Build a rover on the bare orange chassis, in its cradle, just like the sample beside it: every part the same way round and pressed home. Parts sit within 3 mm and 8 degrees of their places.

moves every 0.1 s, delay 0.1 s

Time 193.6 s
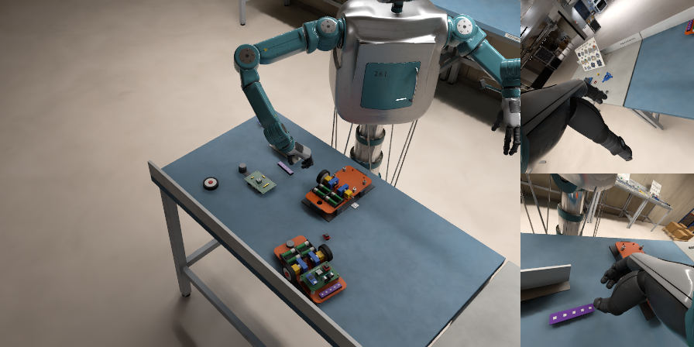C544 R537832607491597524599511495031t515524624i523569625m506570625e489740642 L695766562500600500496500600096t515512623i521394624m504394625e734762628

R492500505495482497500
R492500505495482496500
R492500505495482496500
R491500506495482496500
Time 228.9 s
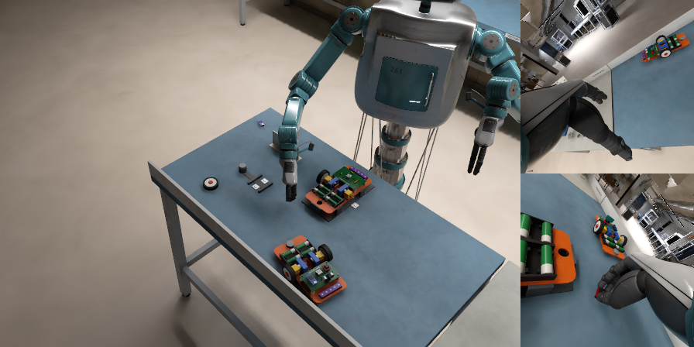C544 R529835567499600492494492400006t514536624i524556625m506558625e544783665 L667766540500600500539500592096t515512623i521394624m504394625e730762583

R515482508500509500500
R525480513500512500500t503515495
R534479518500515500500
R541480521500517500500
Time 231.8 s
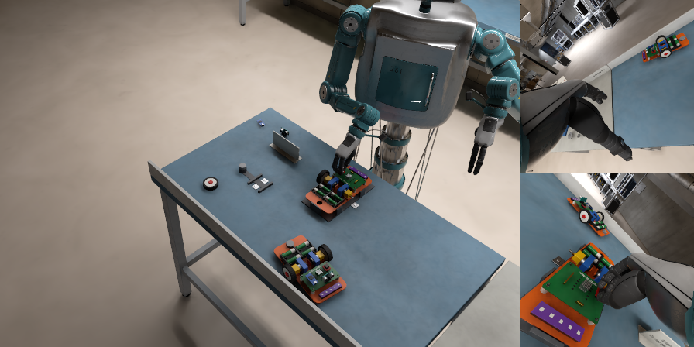C544 R578827593493600494425491435006t514536624i524556625m506558624e575801679 L667765540500600500539500592096t515512623i521394624m504394625e730762583

R499510500t504521492i497488495m499491496
R499512500e495500502
R499513501t504522491e492499501
R499511501t504523491i498490496m500491496
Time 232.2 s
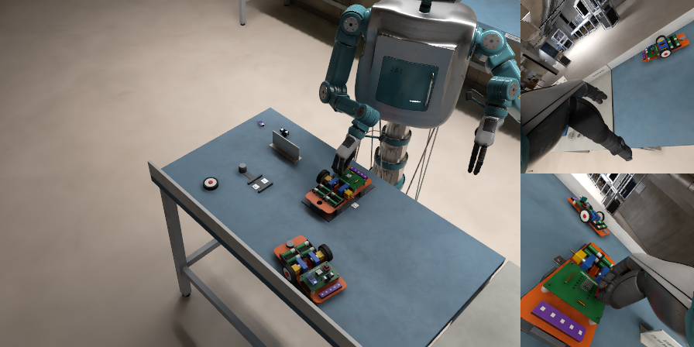C544 R578829593493600494425491435006t514537624i524556625m506558624e575801679 L667765540500600500539500592096t515512623i521394624m504394625e730762583

hold
hold
R499505500
R499501500t503517494i498492497m500493497
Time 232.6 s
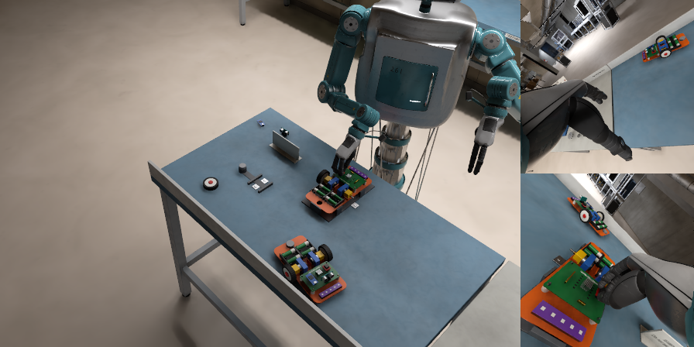C544 R578829593493600494425491435006t514537624i524557625m506558624e573801679 L667765540500600500539500592096t515512623i521394624m504394625e730762583

R499500500t501506498i499497499m500497499
Rt500499500i500501500m499500500
Rt500499500m500501500
Rt500498500i500502500m500502500
Rt500498500i500502500m500502500
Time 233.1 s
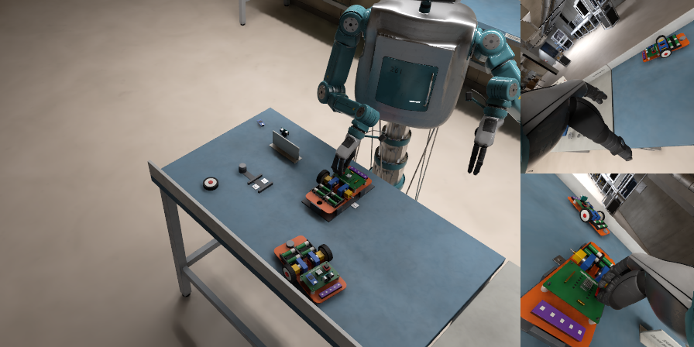C544 R578828593493600495425491434009t514535624i525558626m506560625e574801679 L667765540500600500539500592096t515512623i521394624m504394625e730762583

Rt500495500i500506500m500505500
Rt500494500m500504500
Rt500494500i499504500m500502500
hold
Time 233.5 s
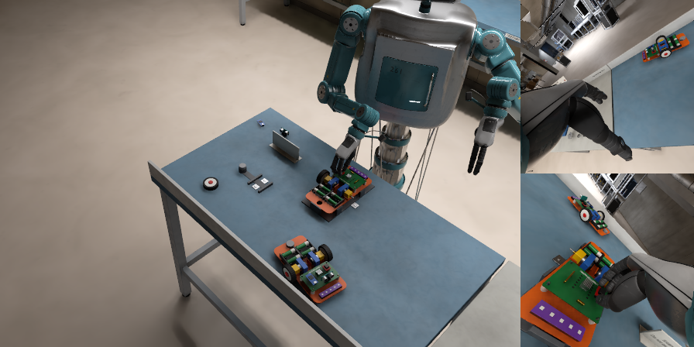C544 R577828593493600495425491434019t514530624i525564626m506564625e573801679 L667765540500600500539500592096t515512623i521394624m504394625e730762583

R500499500t501500500
R500492500
R498485500t501498501i500503500m501504501
R489481502500499500500t500491501i500509500m501509501
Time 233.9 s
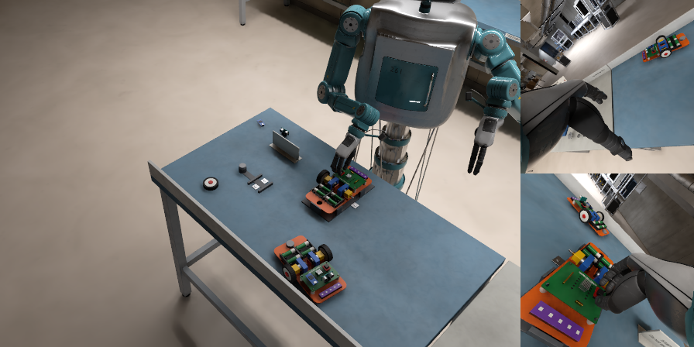C544 R577826593493600495425491434020t515529624i524565626m506564625e573801679 L667765540500600500539500592096t515512623i521394624m504394625e730762583

R478481504500497500500t500490500i500510500m500511500
R463487507501496500500m500508500
R452493509501496499500e465490517
R447498511500496499500e462487522
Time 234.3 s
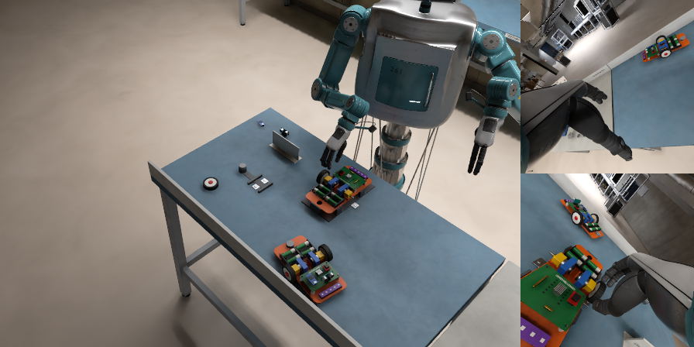C544 R566820596494600495428492431040t515520624i524574626m506575625e567799680 L667765540500600500539500592096t515512623i521394624m504394625e730762583

R446501511500495499500
R445504511501495500500
R445505511501496500500
R446505511500496499500
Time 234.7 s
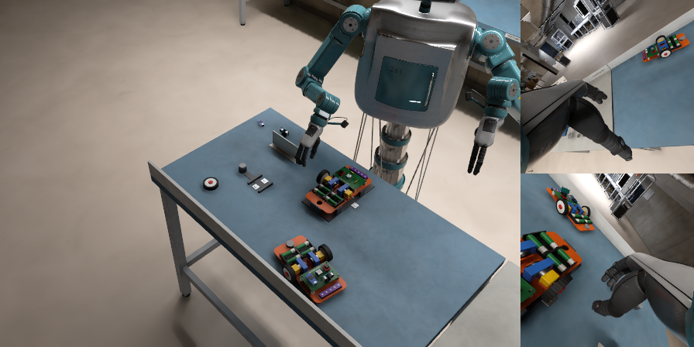C544 R542820600495600496433493426041t515519624i524575626m506575626e552793690 L667766540500600500539500592096t515512623i521394624m504394625e730762583

R446504511500496499500
R445504511500496500500
R445505511500495500500
R446505510500495500500
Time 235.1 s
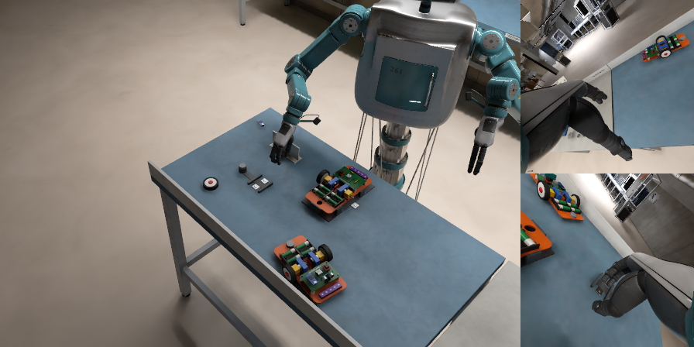C544 R519823605496600496438494422041t515519624i524575626m506575626e541785698 L667765540500600500539500592096t515512623i521394624m504394625e730762583

R446504511501496500500
R447504511501496500500
R448505510500496500500
R456507509500497500500
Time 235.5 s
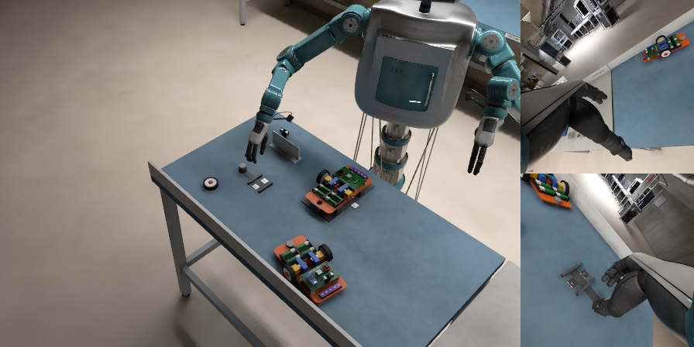C544 R496825610497600497443496418041t515519624i524575626m506575626e533776701 L667765540500600500539500592096t515512623i521394624m504394625e730762583

R465507507500497500500
R477508504
R487508503500499500500
R495505501
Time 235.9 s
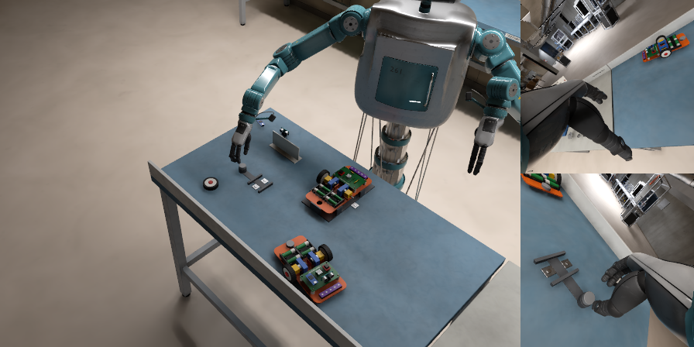C544 R483828612498600497446496416041t515519624i524575626m506575626e529772699 L667765540500600500539500592096t515512623i521394624m504394625e730762583

R499502500
hold
hold
R503509500
R506517499
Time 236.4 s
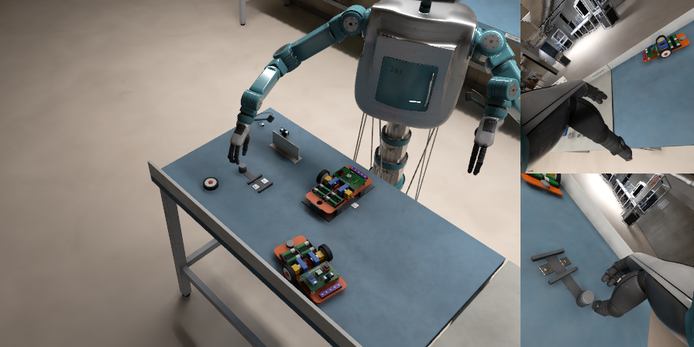C544 R482829612498600497446496416041t515519624i524575626m506575626e529772698 L667765540500600500539500592096t515512623i521394624m504394625e730762583

R506520499
R504518500t500501500i500499500m500499500
R502514500t500506499i500497499m500497499
R500509500t500502500i500498500m500498500
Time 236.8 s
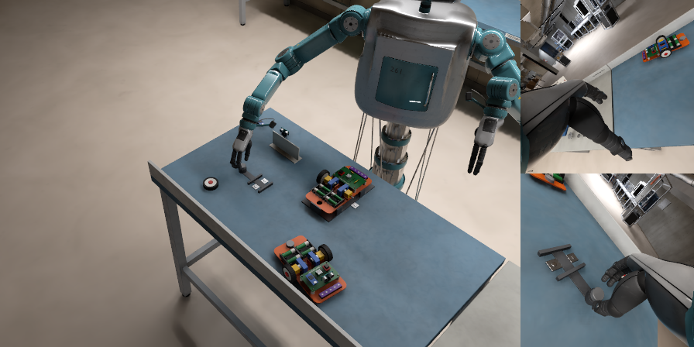C544 R484836612498600497447496416041t515519624i524575626m506575626e531776697 L667766540500600500539500592096t515512623i521394624m504394625e730762583

Rt500506499i500497499m500497499
Rt501510499i500495500m500495499
Rt500498500i501500500m500500501
Rt500500501i500497501m500496501
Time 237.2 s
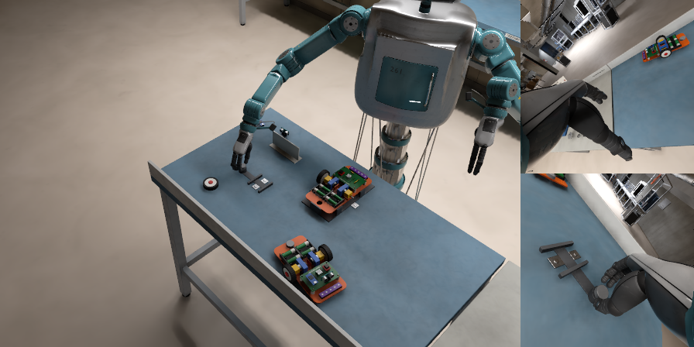C544 R484838612498600497446496416031t515525623i524571625m506571625e532776696 L667765540500600500539500592096t515512623i521394624m504394625e730762583

Rt499501501i500496500m500496500
Rt500502501m500494500
Rt500504500i500494500m500495500
Rt500505500m500495500
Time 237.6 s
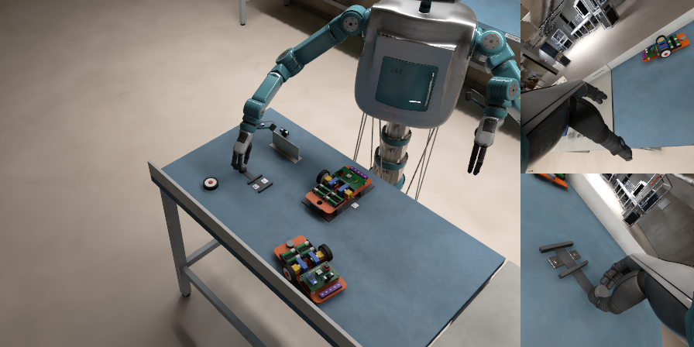C544 R484838612498600497446496416025t515527624i524567625m506567625e532776696 L667766540500600500539500592096t515512623i521394624m504394625e730762583

Rt500501500i500495500m500499500
Rt500505499i500499499m500498499
Rt501512496i499496498m500495497
Rt502519494i499493497m499492496
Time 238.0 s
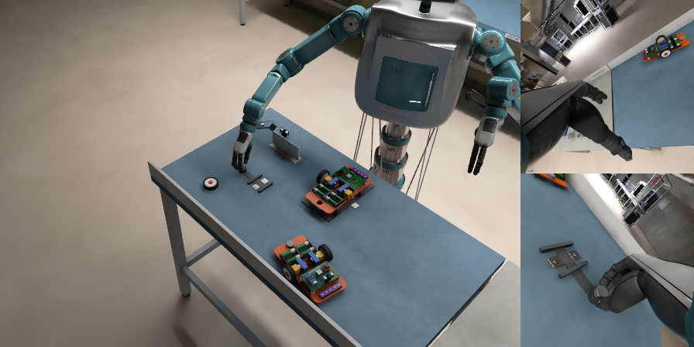C544 R484838612498600497446496416023t515526625i524564626m506565626e532776696 L667766540500600500539500592096t515512623i521394624m504394625e730762583

Rt502519494m499491496
R501496500i499491498
R501489500500499500500t501517495m500491497
R506483495500496500500
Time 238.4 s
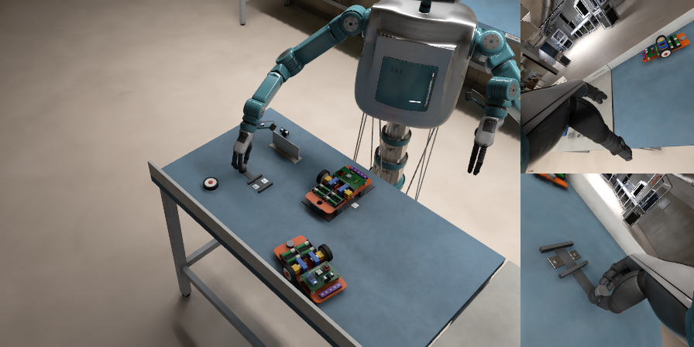C544 R484838612498600497447496416020t515529624i524564625m506564625e532776696 L667766540500600500539500592096t515512623i521394624m504394625e730762583

R517480488500492500500
R529482480500489500500
R539486473500486499500
R544491468500485499500
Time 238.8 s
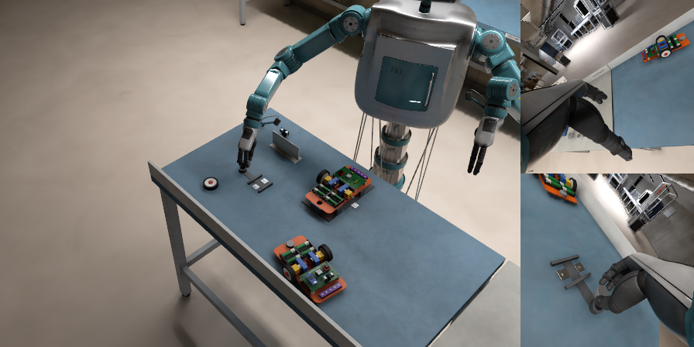C544 R491830607498600497456496411020t515529624i525564625m506564625e530774697 L667765540500600500539500592096t515512623i521394624m504394625e730762583

R545495467500484500500
R545497468500484500500
R545498468500485500500
R546498468500485499500
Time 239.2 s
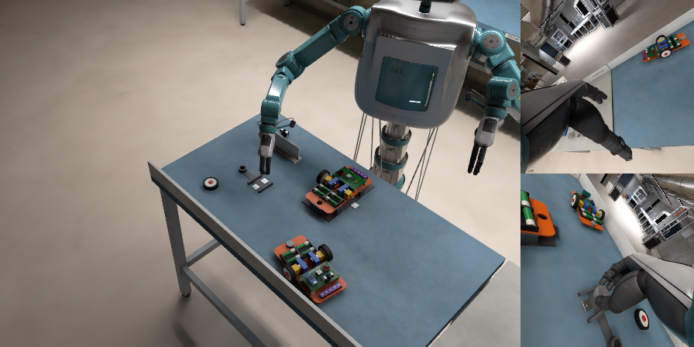C544 R510828594499600497477496403020t515529624i525564625m506564625e532777689 L667766540500600500539500592096t515512623i521394624m504394625e730762583

R546498468500485499500
R545498468500484500500
R545499468500484500500
R545498468500485500500
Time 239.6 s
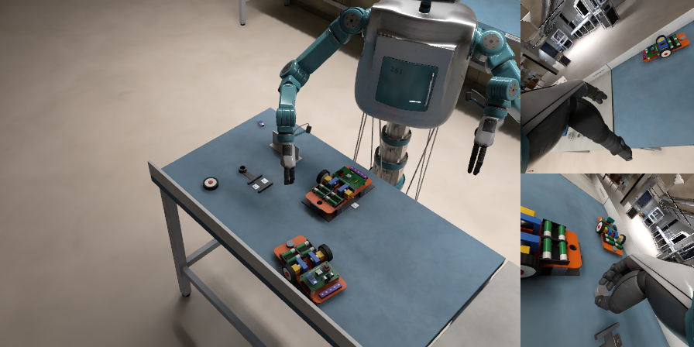C544 R530827580500600497500497400020t515529624i525564625m506564625e536780677 L667765540500600500539500592096t515512623i521394624m504394625e730762583

R544499468500485500500
R540501471500486500500
R534503476500489499500
R524505483499492499500
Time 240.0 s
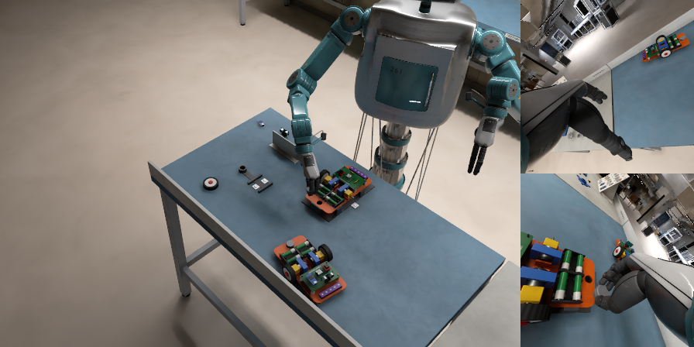C544 R548827566500600497522497403020t515529624i525564625m506564625e542780662 L667766540500600500539500592096t515512623i521394624m504394625e730762583

R513508491499495500500
R505508497
hold
hold
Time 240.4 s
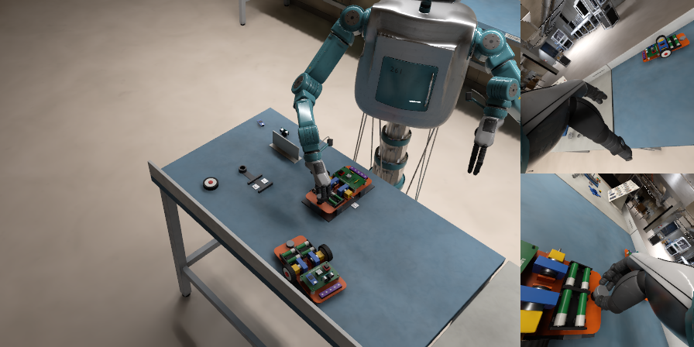C544 R555830562501600497530497405020t515529624i525564625m506564625e546780657 L667765540500600500539500592096t515512623i521394624m504394625e730762583

hold
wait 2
R499502500499500499500
R499504501498500499500
R499506501t502517495i498491497m500492497
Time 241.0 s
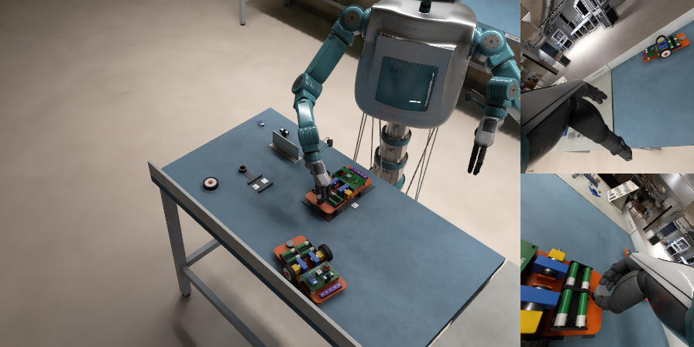C544 R555830562501600496530496405020t515529624i525564625m506564625e546781657 L667766540500600500539500592096t515512623i521394624m504394625e730762583

R499506500499500500500
R500508500
R501508500
R500506501
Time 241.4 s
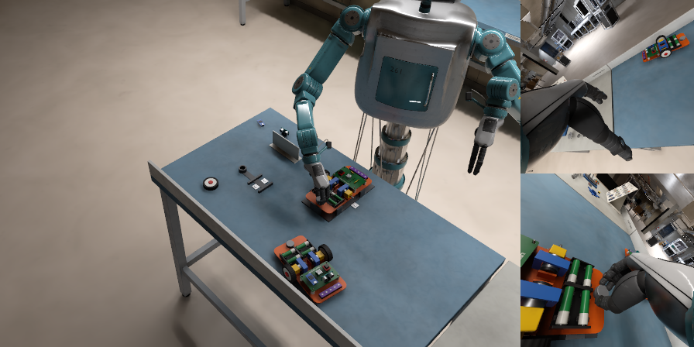C544 R555833562502600494530494405020t515529624i524564625m506564625e547782658 L667766540500600500539500592096t515512623i521394624m504394625e730762583

hold
R500501500
hold
hold
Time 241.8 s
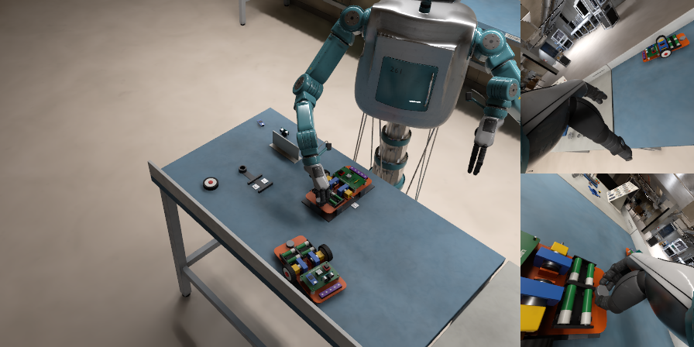C544 R555834562502600494530494405020t515529624i524564625m506564625e547782658 L667766540500600500539500592096t515512623i521394624m504394625e730762583

hold
R500501500t502513497i498493498m500494498
Rt501504499i499498499m500498499
Rt500499500i500501500m500501500
Rt500499500i501501500
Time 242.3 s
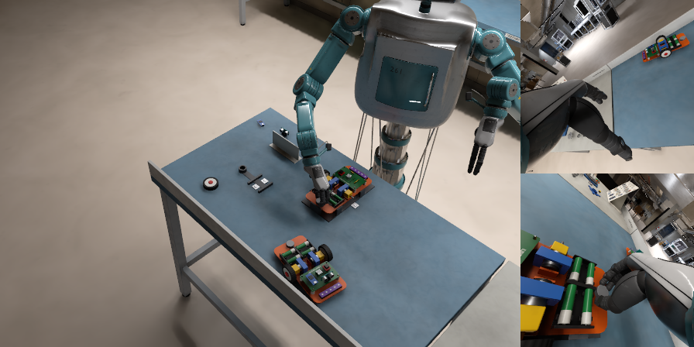C544 R555835562502600494530494405021t515528624i524564625m507564625e547782658 L667766540500600500539500592096t515512623i521394624m504394625e730762583

Rt500498500i500502500m500502500
Rt500498500i500502500m500502500
Rt500495500i500506500m500506500
Rt500494500i500505500m500505500
